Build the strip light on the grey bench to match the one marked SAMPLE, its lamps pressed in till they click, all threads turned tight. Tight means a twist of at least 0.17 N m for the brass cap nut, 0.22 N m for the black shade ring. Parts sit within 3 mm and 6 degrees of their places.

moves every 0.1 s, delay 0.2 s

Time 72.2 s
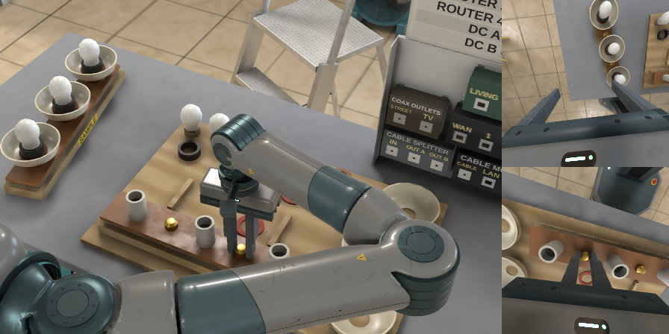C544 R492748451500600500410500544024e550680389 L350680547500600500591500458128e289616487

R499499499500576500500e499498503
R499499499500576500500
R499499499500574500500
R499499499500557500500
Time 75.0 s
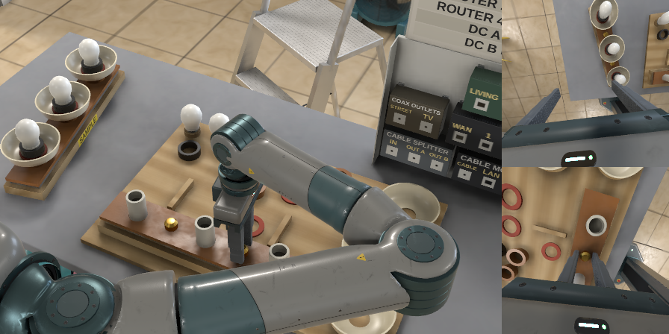C544 R492748451500600500467500406033e550680389 L350680547500600500591500458128e289616487

R500500499500425500500
R500500499500425500500
R500500499500425500500e499499502
R500499500500425500500
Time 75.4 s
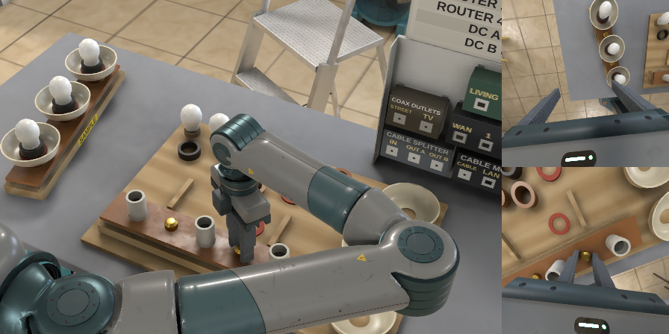C544 R492748451500600500558500419033e550681389 L350680547500600500591500458128e289616487

R500499500500425500500
R499499499500425500500
R499499499500434500500
R500499499500449500479e499499502
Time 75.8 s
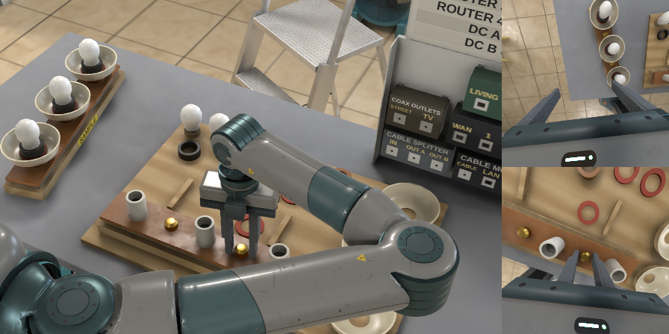C544 R492748451500600500599500490033e550681389 L350680547500600500591500458128e289616487

R500499499500485500500
R500499499500524500500
R500499499500554500500
R500499499500569500500e499500502
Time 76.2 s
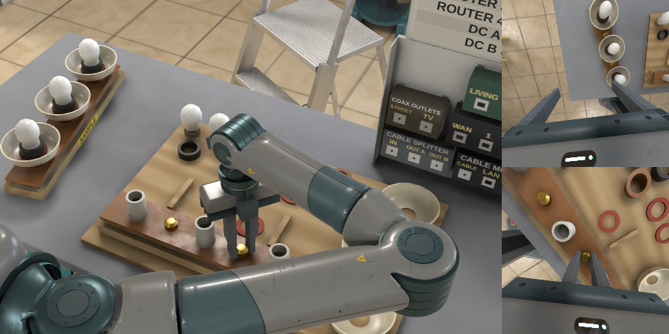C544 R492748451500600500594500535024e550681389 L350680547500600500591500458128e289616487

R500499499500574499500
R500499499500575499500e499497503
R499499499500576500500
R499499499500576500500
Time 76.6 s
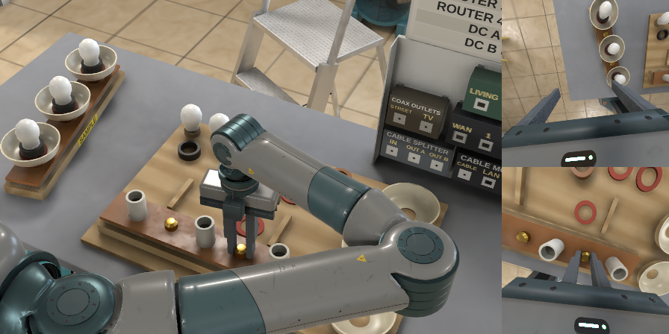C544 R492748451500600500596500472023e550681389 L350680547500600500591500458128e289616487

R499499499500576500500e499499502
R499499499500576500500
R499499499500576500500
R499499499500576500500e499498502
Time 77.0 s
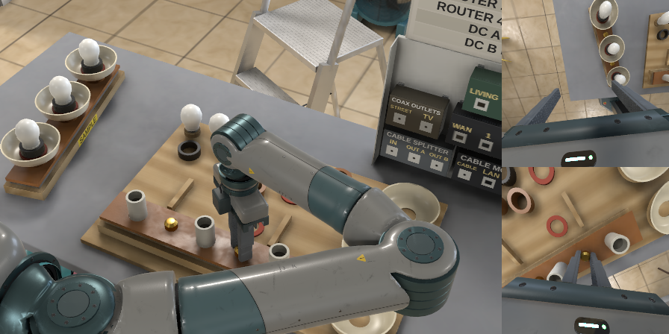C544 R492748451500600500532500405023e550681389 L350680547500600500591500458128e289616487

R499499499500575500500
R499499499500575500500
R499499499500576500500
R499499499500576500500e500498501 Le502501502
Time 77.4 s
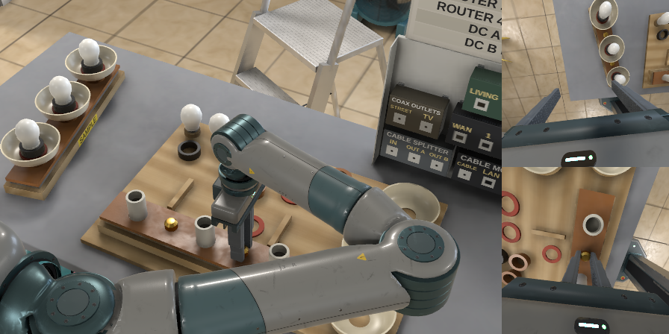C544 R492748451500600500450500413023e550680389 L350680547500600500591500458128e289616487

R500499499500576500500
R500499499500576500500
R500499499500576500500
R500499499500576500500e498498503
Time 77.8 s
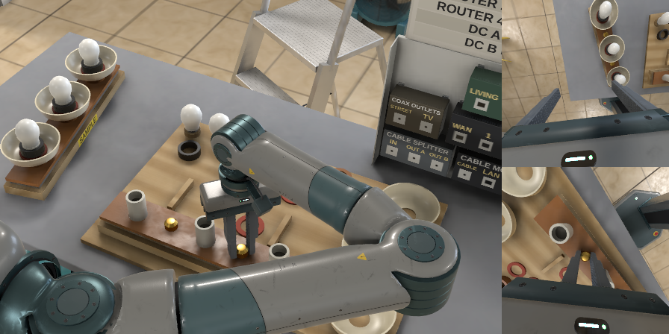C544 R492748451500600500402500481023e550680389 L350680547500600500591500458128e289616487

R499499499500576500500
R499499499500576500500
R499499499500576500500
R500499499500576500500e498498504
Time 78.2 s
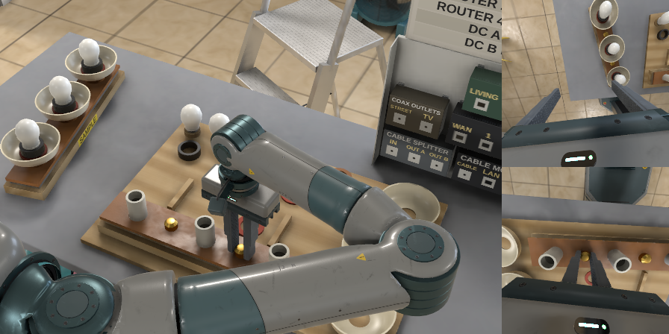C544 R492748451500600500415500553023e550680389 L350680547500600500591500458128e289616487

R500499499500576500500
R500499499500574500500
R500499499500557500500
hold
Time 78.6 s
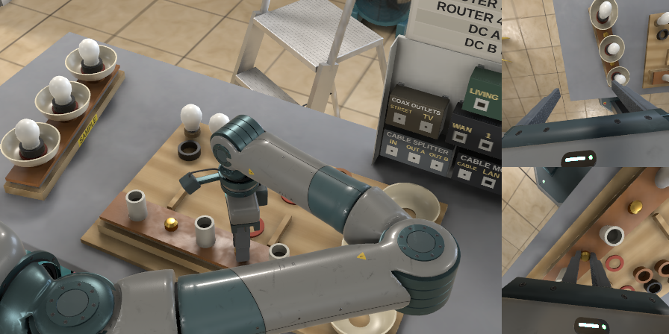C544 R492748451500600500484500599023e550680389 L350680547500600500591500458128e289616487

R500499499500514500500
hold
hold
hold
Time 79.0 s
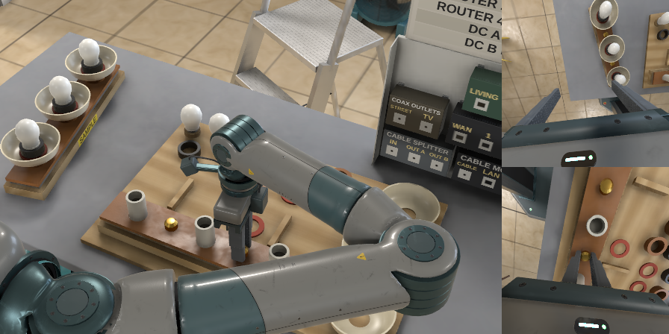C544 R492748451500600500533500594023e550680389 L350680547500600500591500458128e289616487

R500499499500477500510e499498502
R500499499500453500500
R499499499500435500500
R499499499500428500500e500499501
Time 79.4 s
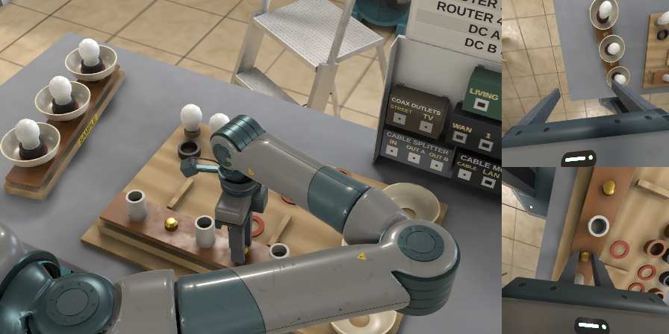C544 R492748451500600500522500598033e550680389 L350680547500600500591500458128e289616487

R499499499500426500500
R500499499500425500500
R500499499500425500500
R500500499500424500500e500500501
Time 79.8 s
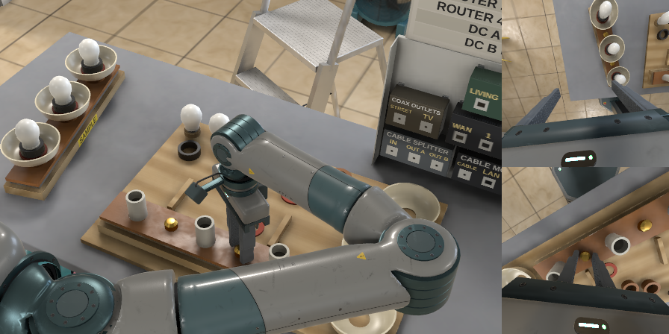C544 R492748451500600500446500584033e550680389 L350680547500600500591500458128e289616487

R499499499500424500500
R499499499500425500500
R499499499500425500500
R500499499500425500500e500502501
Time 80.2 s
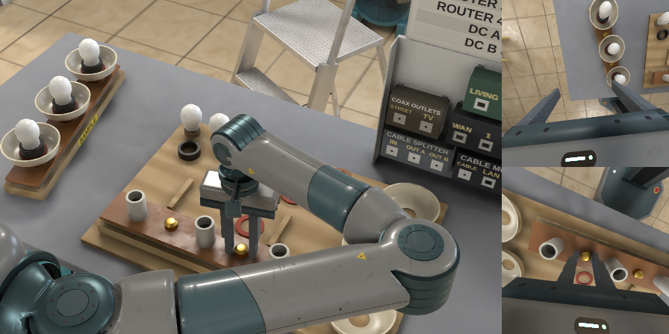C544 R492748451500600500401500514033e550680389 L350680547500600500591500458128e289616487

R500500499500425501500
R500500499500425501500e499499501
R500500499500425501500
R500499499500424500500
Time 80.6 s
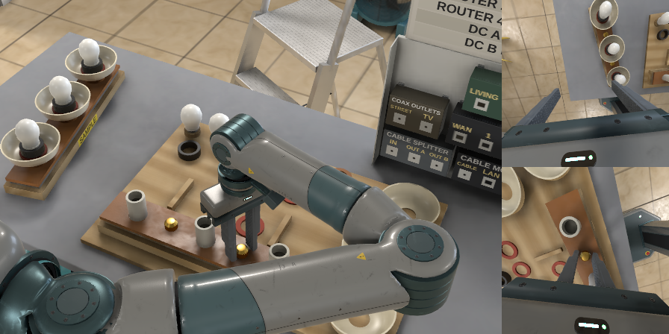C544 R492748451500600500424500436033e550680389 L350680547500600500591500458128e289616487

R499498499500424500500e500500502
R499499499500424500500
R499499499500425500500
R500500499500425500500e500502501
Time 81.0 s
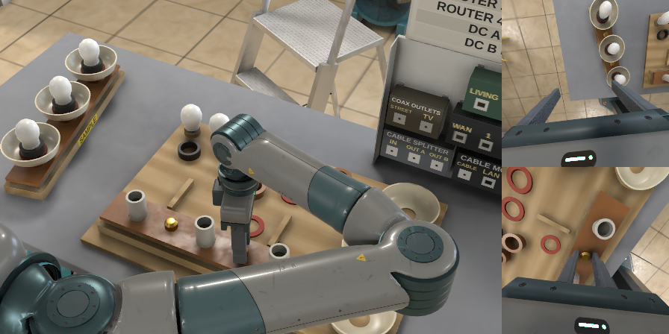C544 R492748451500600500498500400033e550681389 L350680547500600500591500458128e289616487

R500500499500425500500
R500499499500425500500
R500499499500425500500e499499502
R500499500500425500500
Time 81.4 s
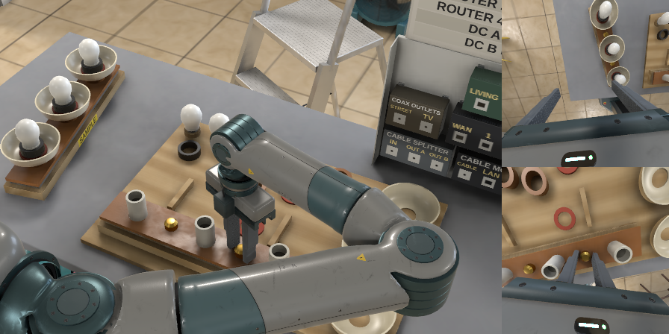C544 R492748451500600500574500432033e550681389 L350680547500600500591500458128e289616487

R500499500500425500500
R499499499500434500500
R499499499500449500479
R500499499500485500500e499498502
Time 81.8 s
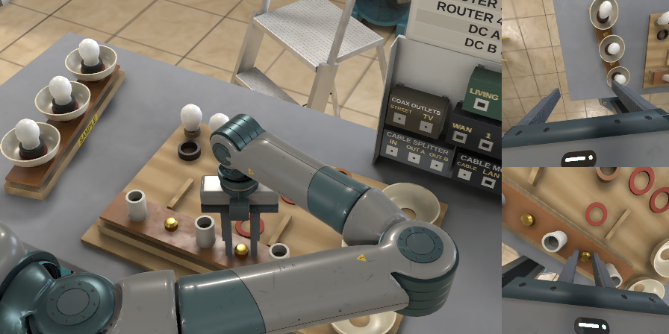C544 R492748451500600500600500510033e550681389 L350680547500600500591500458128e289616487

R500499499500524500500
R500499499500554500500
R500499499500569500500e500498500
R500499499500574500500
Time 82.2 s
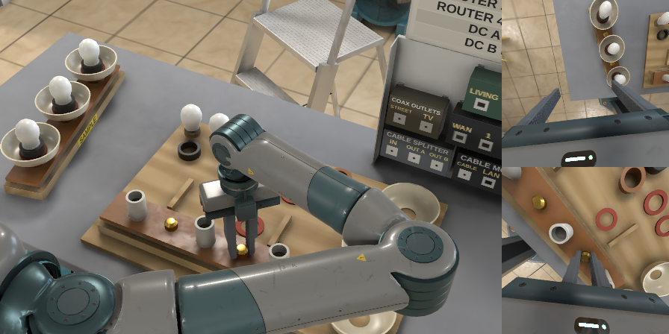C544 R492748451500600500598500522022e550681389 L350680547500600500591500458128e289616487

R500499499500575500500
R500499499500576500500
R500499499500576500500e500498500
R499499499500576500500
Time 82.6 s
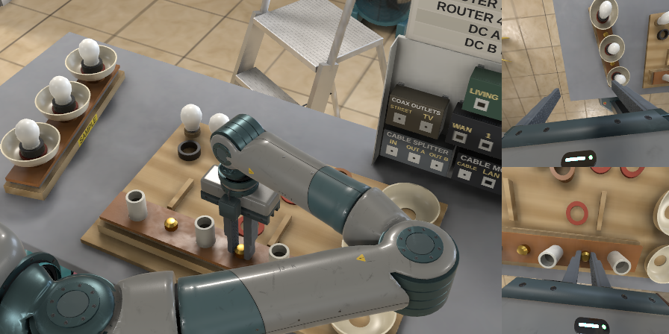C544 R492748451500600500582500443022e550681389 L350680547500600500591500458128e289616487

R499499499500576500500
R499499499500576500500
R499499499500576500500e499498502
R499499499500576500500
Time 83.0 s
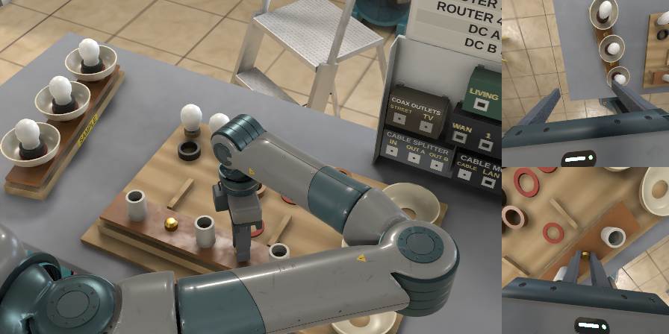C544 R492748451500600500522500402022e550681389 L350680547500600500591500458128e289616487

R500499499500576500500
R500499499500575500500
R500499499500575500500e499500502
R500499499500576500500
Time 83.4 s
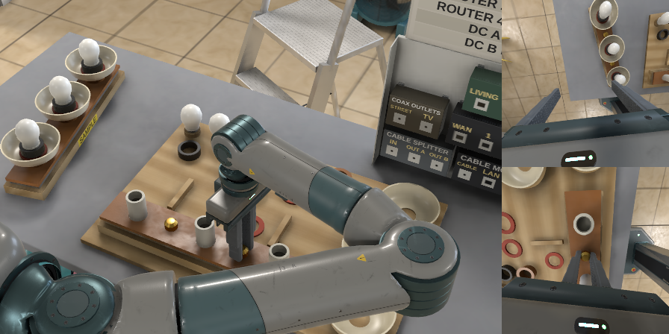C544 R492748451500600500432500426022e550680389 L350680547500600500591500458128e289616487

R500499499499576500500e499498503
R500499499499576500500
R500499499500576500500
R500499499500576500500e499498502 Le502501502
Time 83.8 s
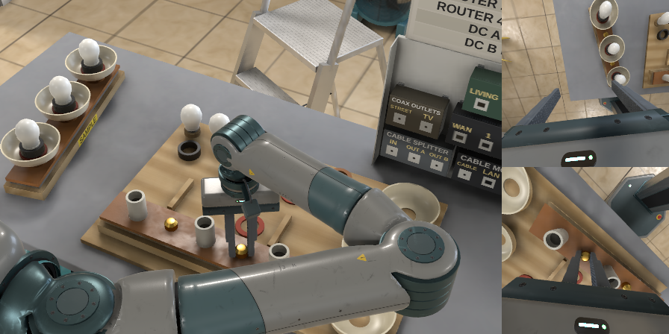C544 R492748451500600500400500492022e550680389 L350680547500600500591500458128e289616487

R500499499500576500500
R500499499500576500500
R500499499500576500500e499498502
R500499499500576500500
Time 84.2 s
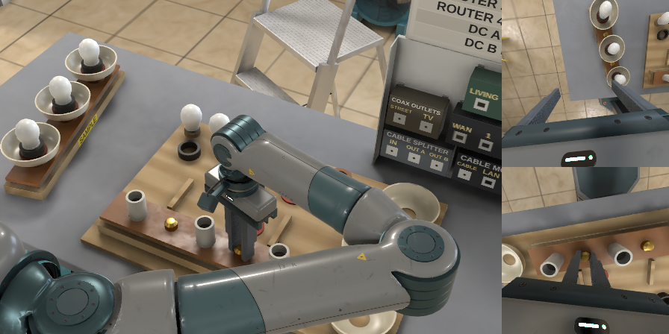C544 R492748451500600500436500577022e550680389 L350680547500600500591500458128e289616487

R500499499500574500500
R500499499500557500500
hold
R500499499500514500500
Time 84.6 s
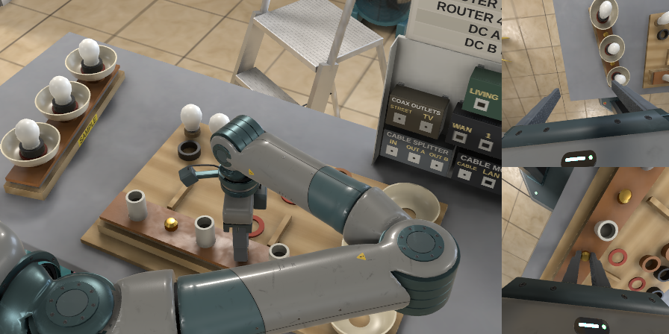C544 R492748451500600500515500599022e550680389 L350680547500600500591500458128e289616487

hold
hold
hold
R500499499500477500511e499497502
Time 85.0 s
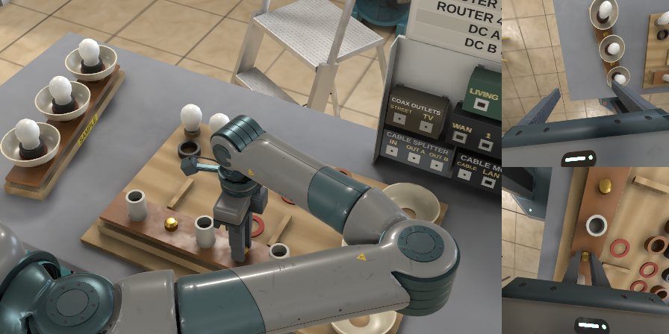C544 R492748451500600500533500594022e550680389 L350680547500600500591500458128e289616487

R500499499500453500500
R500499499500435500500
R499499499500428500500
R499500499500426500500e500499501
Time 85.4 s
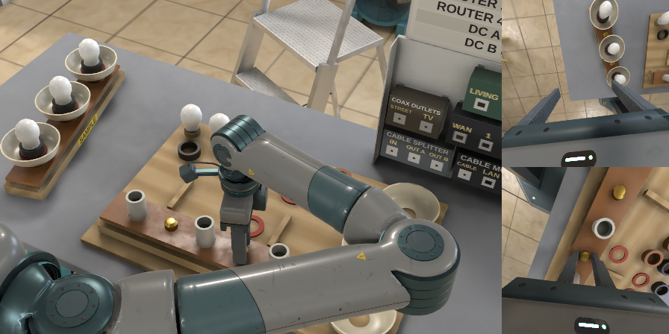C544 R492748451500600500505500600033e550679389 L350680547500600500591500458128e289616487

R499500499500425500500
R499499499500425500500
R499499499500424500500
R500499499500424500500e500500501
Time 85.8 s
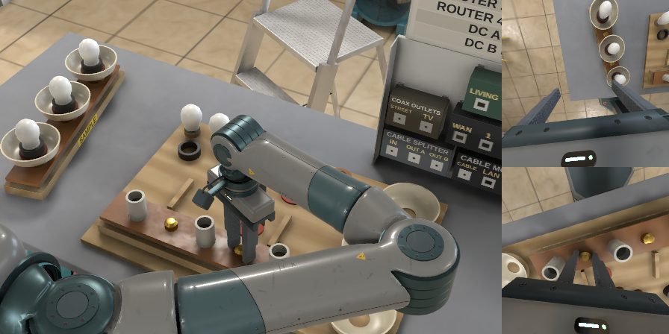C544 R492748451500600500429500571033e550680389 L350680547500600500591500458128e289617487

R500500499500424500500
R500499499500425500500
R499499499500425500500
R500499499500425500500e500501501
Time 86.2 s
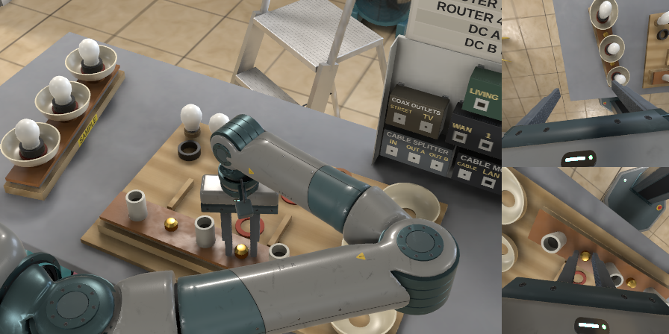C544 R492748451500600500400500493033e550680389 L350680547500600500591500458128e289617487

R500499499500425501500
R500499499500425501500
R500499499500425500500e500501501
R500500499500424500500
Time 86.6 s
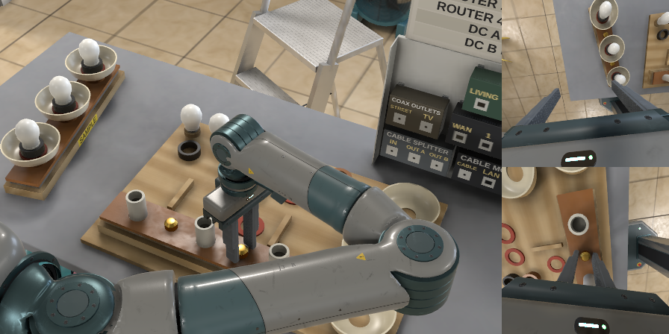C544 R492748451500600500439500421033e550680389 L350680547500600500591500458128e289616487

R499500499500424500500
R499500499500424500500e500499501
R499499499500425500500
R500499499500425500500
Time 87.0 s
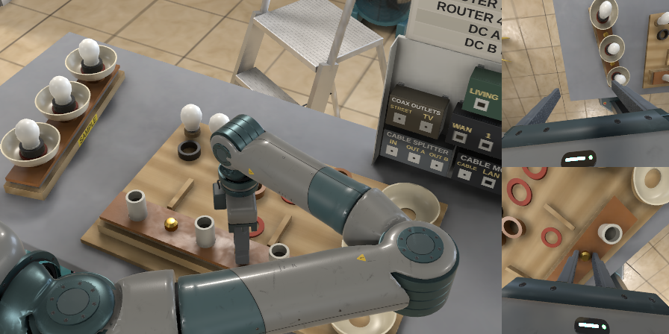C544 R492748451500600500509500400033e550681389 L350680547500600500591500458128e289616487

R500499499500425500500
R500499499500425500500e499501502
R500499499500425500500
R500499500500425500500
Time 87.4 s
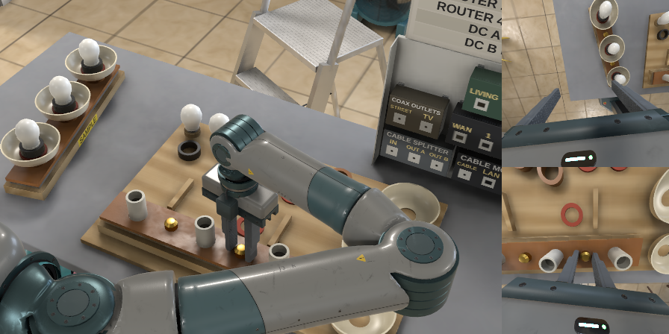C544 R492748451500600500586500449033e550681389 L350680547500600500591500458128e289616487

R499499499500434500500e500499501
R499499499500449500479
R500499499500485500500
R500499499500524500500
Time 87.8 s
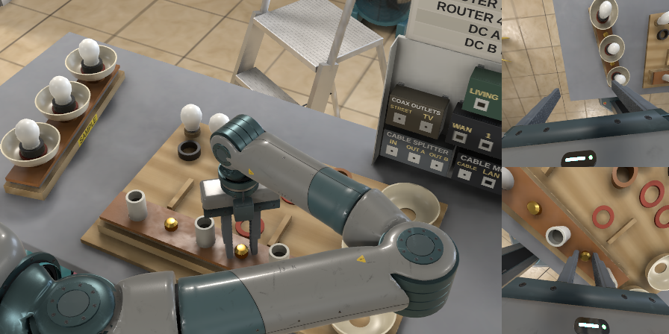C544 R492748451500600500596500526031e550681389 L350680547500600500591500458128e289616487

R500500499500554500500
R500500499500569500500e499499502
R500500499500574500500
R500500499500575500500
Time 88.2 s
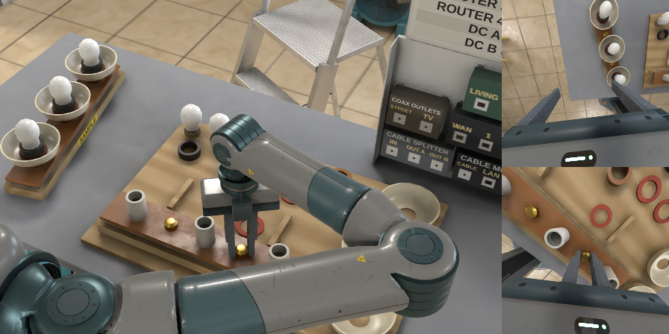C544 R492748451500600500599500513024e550681389 L350680547500600500591500458128e289616487

R500500499500576500500e500499502 Le502501502
R500500499500576500500
R499500499500576500500
R499500499500576500500e499498502
